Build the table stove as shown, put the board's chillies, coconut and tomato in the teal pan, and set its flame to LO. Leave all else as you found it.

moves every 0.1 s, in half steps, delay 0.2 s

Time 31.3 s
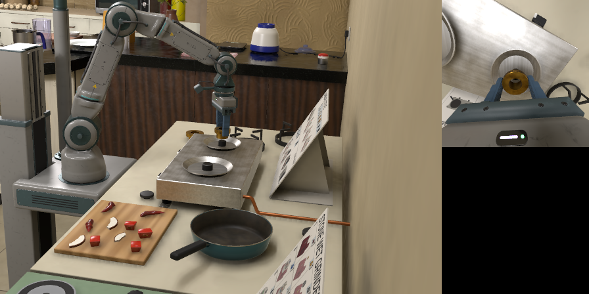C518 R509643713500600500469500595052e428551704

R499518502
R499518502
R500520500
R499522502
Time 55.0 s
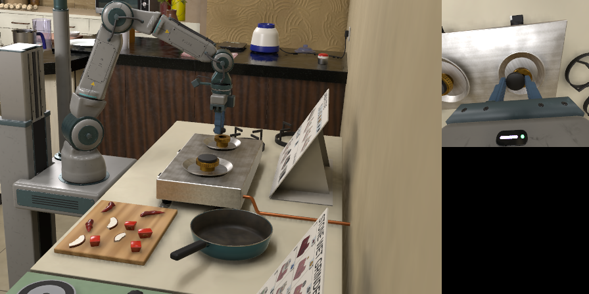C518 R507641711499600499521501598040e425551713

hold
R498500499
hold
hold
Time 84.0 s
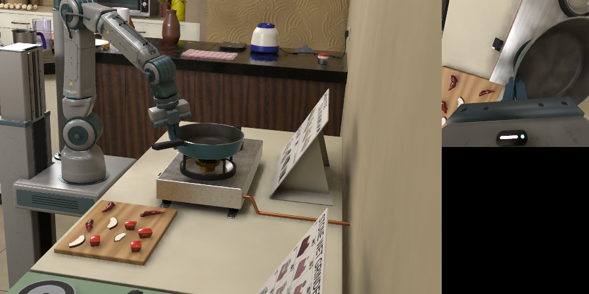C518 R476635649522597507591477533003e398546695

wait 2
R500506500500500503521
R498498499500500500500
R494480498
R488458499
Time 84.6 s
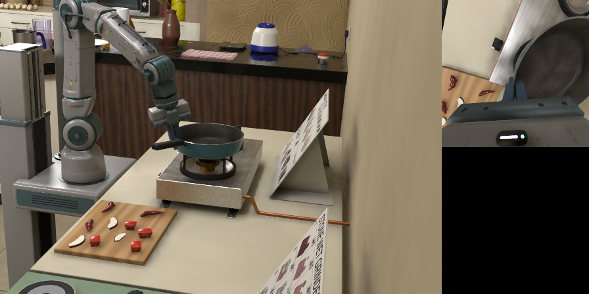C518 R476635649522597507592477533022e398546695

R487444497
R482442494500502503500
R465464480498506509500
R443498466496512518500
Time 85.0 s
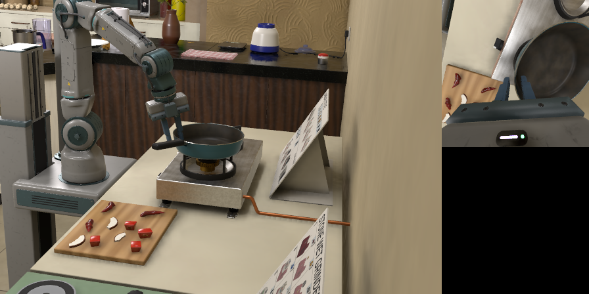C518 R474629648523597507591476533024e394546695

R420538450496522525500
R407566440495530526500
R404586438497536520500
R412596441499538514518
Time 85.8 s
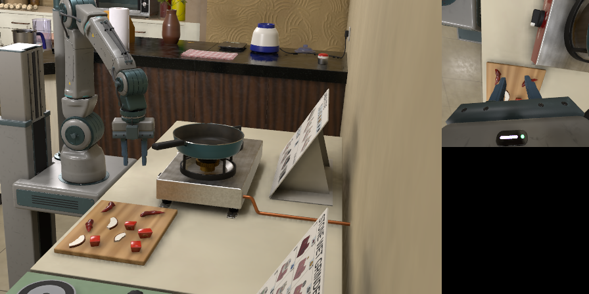C518 R445645630503600501600497500042e399546693

R453560469499518504500
R469536478500510503500
R485516490
hold
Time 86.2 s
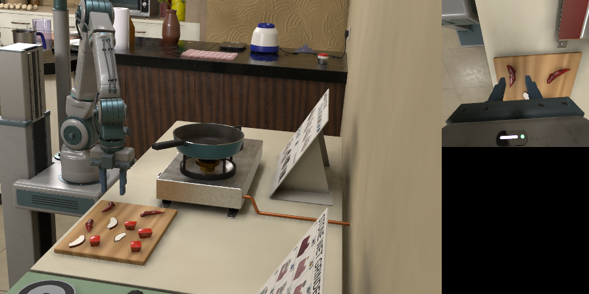C518 R432662622500600500598500481042e412548687

hold
hold
hold
R502514504500502500489
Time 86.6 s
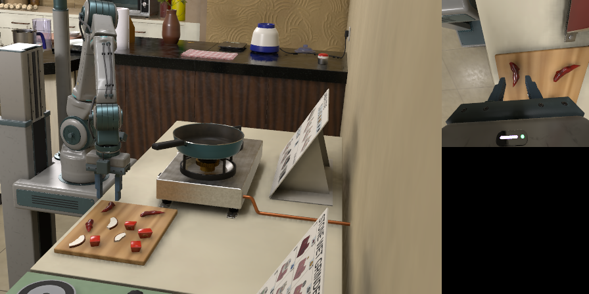C518 R430664620500600500598500479042e414549685

R502528507
R501534506
R499528502
R499518502500502500500
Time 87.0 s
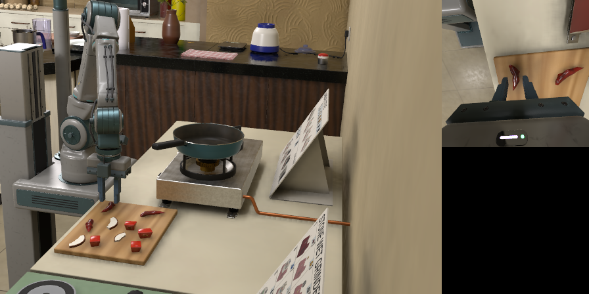C518 R431669621500600500598500479031e417550684

hold
hold
hold
R500502500
R502506501
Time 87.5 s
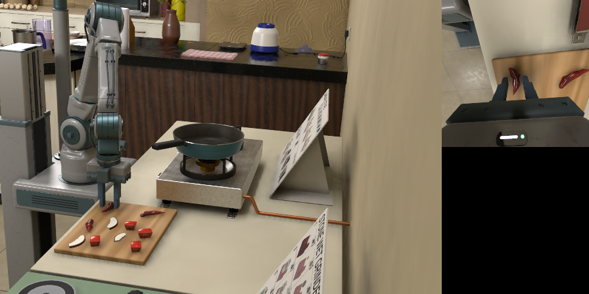C518 R431671621500600500597500478031e419550683

R502508501
R500510500
R498510499
R500500500
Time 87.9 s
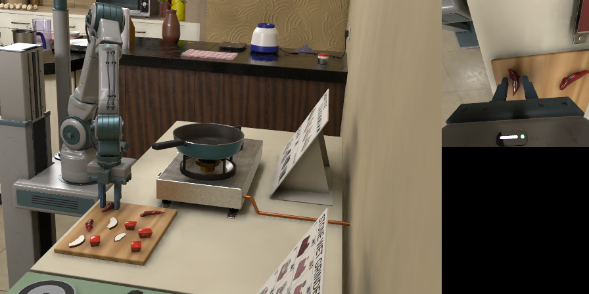C518 R431672622500600500597500478031e420551682

hold
hold
hold
hold
hold
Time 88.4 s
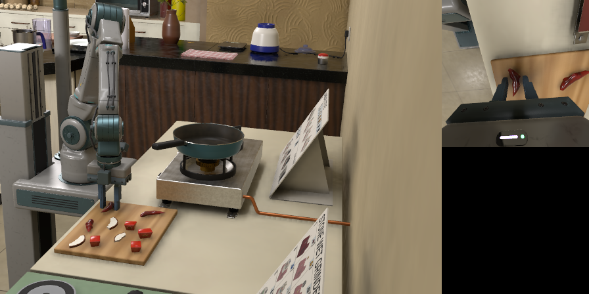C518 R431672622500600500597500478031e420551682

hold
R500500497
R500498497500500500491
hold
R500498500
R500500500500500500491
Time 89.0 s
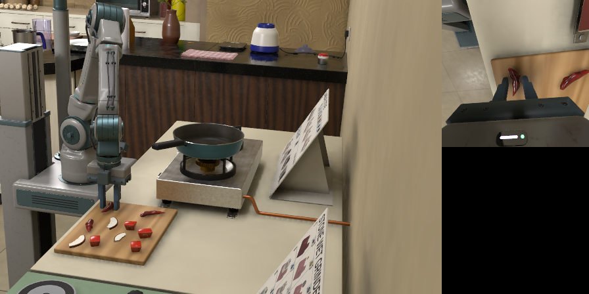C518 R431672621500600500597500478024e420551682

R500500500
hold
hold
R500500500500500500491
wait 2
R499480502
R502456504500498500500
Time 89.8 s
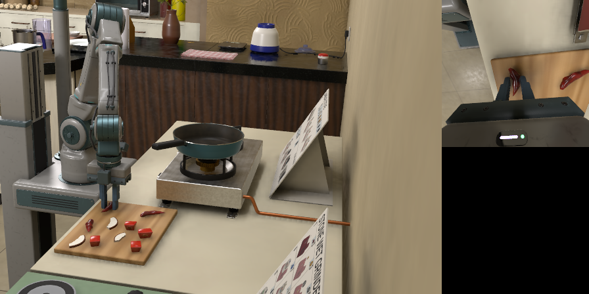C518 R431672621500600500597500478022e420551682

R510424520500490500500
R519402538500482500500
R526386551500476500500
R534384557500474500500
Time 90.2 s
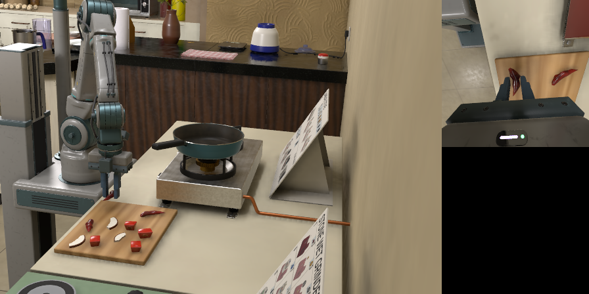C518 R432662624500600500598500482022e413548687

R547388560502470501500
R556390562502466501500
R566396562502464501500
R577404560500464500500
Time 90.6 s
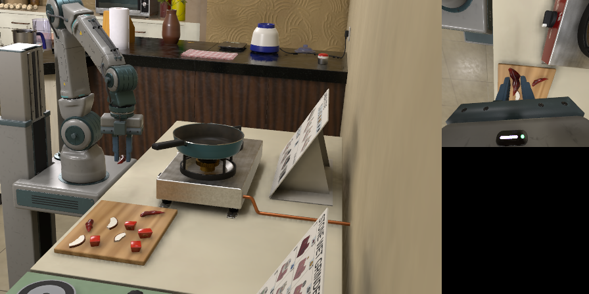C518 R441636637500600500600500504022e384546696

R594418555502464501500
R610434548502464501500
R625464534503464500500
R631496521501466498500
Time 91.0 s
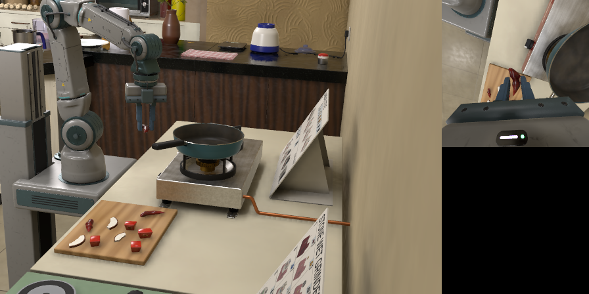C518 R459618647500600499596501529022e387546696

R622538504500470500500
R603570494500474500500
R569584490501480498500
R535580491501488498500
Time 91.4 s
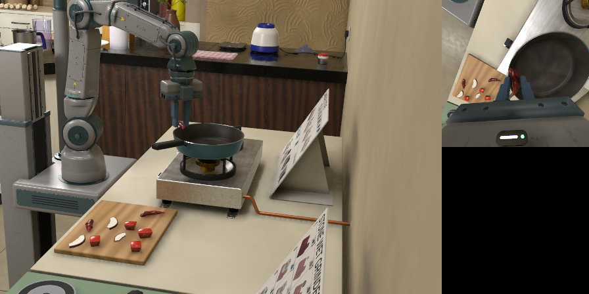C518 R480621650499600500588501547022e404546696

R511562496500494497500
R504544498
R500524500
hold
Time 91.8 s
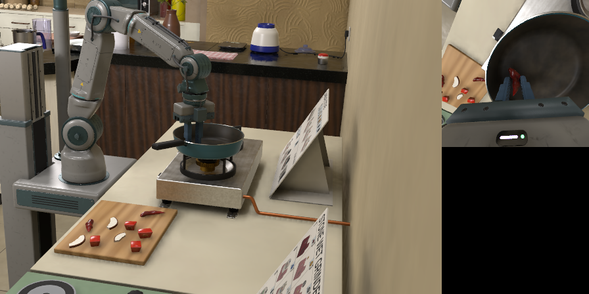C518 R487636649500600500585500553022e418548695

hold
hold
R500500500500500500510
R501500498500500500509
hold
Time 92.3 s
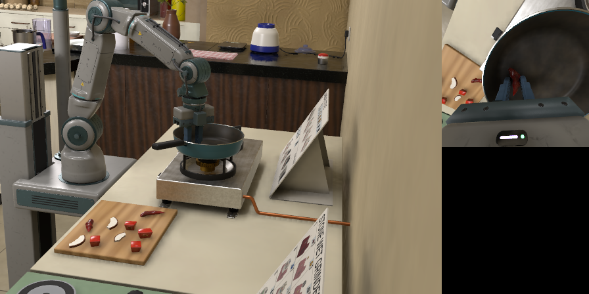C518 R487637649500600500585500553022e418548695

hold
R498488499
R497468500
R492440501500502500500
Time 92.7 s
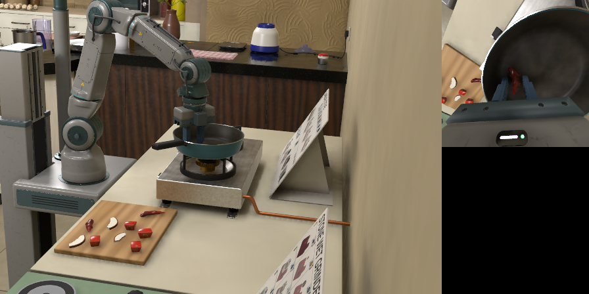C518 R487637648500600500585500553031e418548695

R480412500500506500500
R454414494500510500500
R423444485500512500500
R398488471502514501511
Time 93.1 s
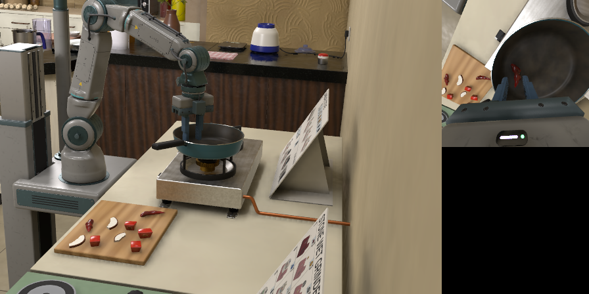C518 R484623648501600500586500551031e410547695

R385524456502516501500
R386552444499518502500
R394568435499518502500
R405576426499518502500
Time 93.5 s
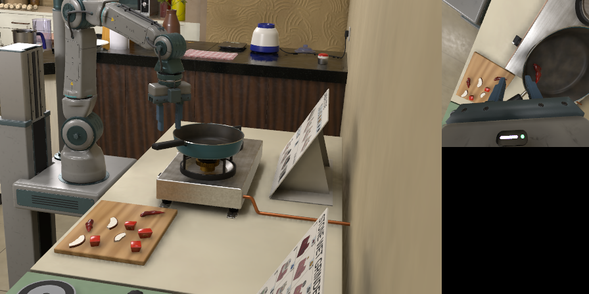C518 R464622641501600500591499542042e395546695

R414580418500520500500
R422582411500520500500
R428582403500520500500
R435582398499520502500
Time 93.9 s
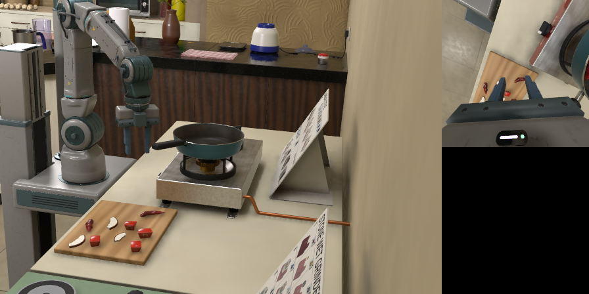C518 R445638626501600500596499529042e401546693

R437580395499518502500
R442574399499516502500
R445564404499512502500
R453550423498510499500e549540424
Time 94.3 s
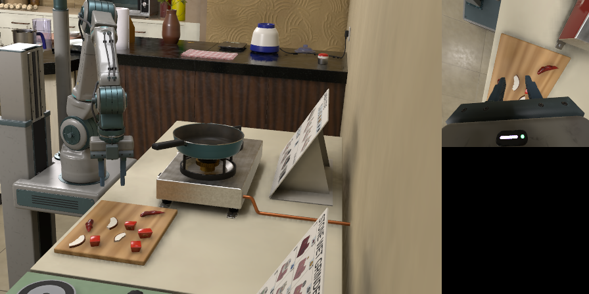C518 R431654606500600501599500517042e421552678

R467532449498506499500e529528447
R481516472e512516471
R493506487e503506490
Re500502497
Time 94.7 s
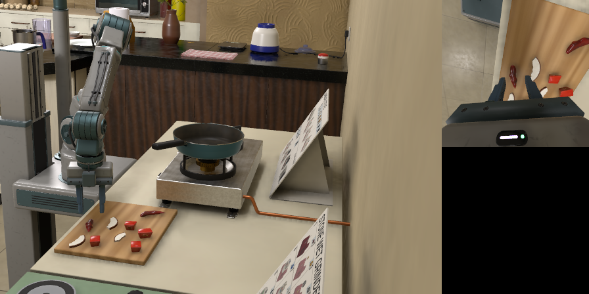C518 R423663593500600501599500510042e428558666

hold
hold
R500518503500500500491
R500536503
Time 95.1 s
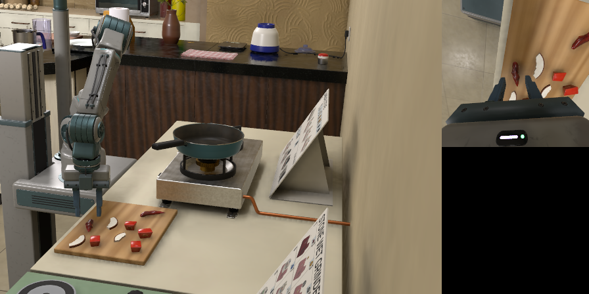C518 R422664592500600500599500511042e428558666

R500544503500500500496
R499536502
R500520503
R500508500
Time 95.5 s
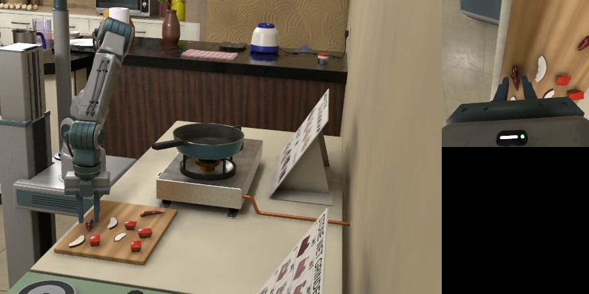C518 R422670592500600500599500511029e430560663

hold
R500500500500500500491
hold
R500500500500500500491
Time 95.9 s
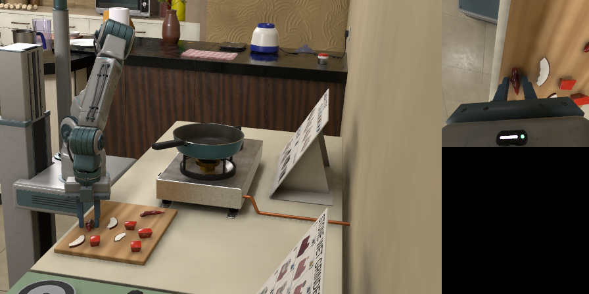C518 R422672592500600500599500511029e430561662

hold
hold
hold
R500482500500500500491
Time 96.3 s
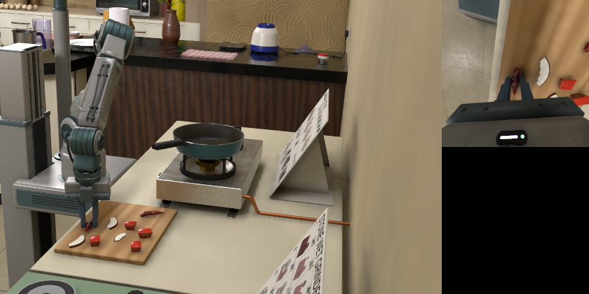C518 R422672592500600500599500511019e430561662

R500460503
R508432519500494500500
R519412538500488500500
R533400556500482500500
R542398566502480501500
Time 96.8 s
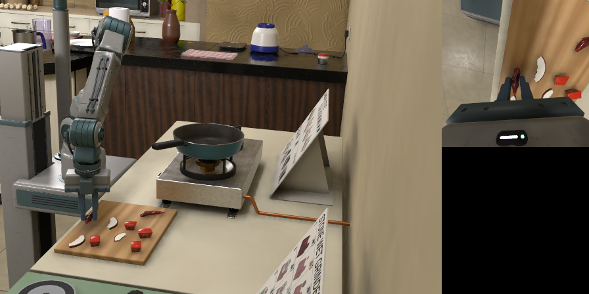C518 R423665593500600500599500512019e428558667

R550400572502478501500
R557404573502476501500
R566410575500474500500
R573416575500472500500
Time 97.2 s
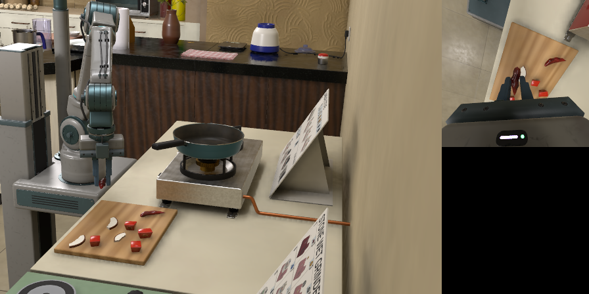C518 R431645606500600500597500525019e414549684

R582422574502470501500
R589428572503470500500
R598440569503472500500
R605450567501472498500
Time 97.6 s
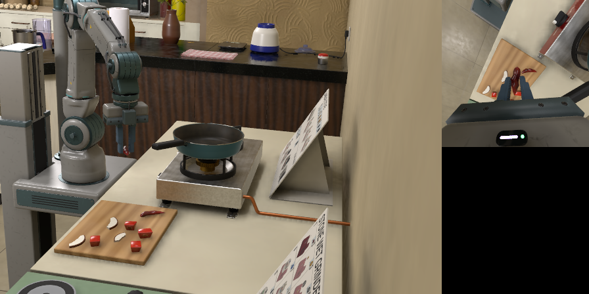C518 R447625622500600499589501546019e399546694

R614466561500472500500
R621482554500472500500
R624504546500474500500
R623524538501476498500
